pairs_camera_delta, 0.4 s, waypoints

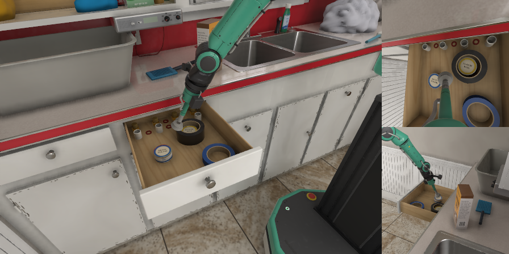R -49 -3 731, -34 66 67, 85 -9 52, 40. Camera 529, -6 -80 -60

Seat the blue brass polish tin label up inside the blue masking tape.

position x=-29 y=+33 z=-40 rotation rx=-1.0 ry=-9.5 rz=+4.3
